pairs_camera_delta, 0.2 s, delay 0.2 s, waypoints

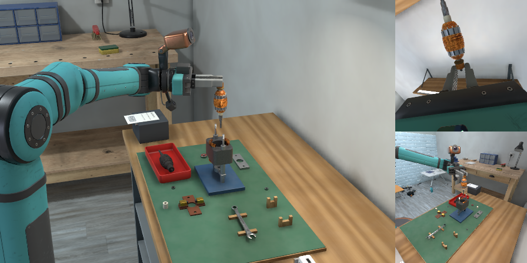R 56 -137 1230, 100 2 -4, 4 -43 90, 18. Camera 728, -1 -90 -43

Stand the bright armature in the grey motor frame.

position x=+0 y=+28 z=+14 grip=-18
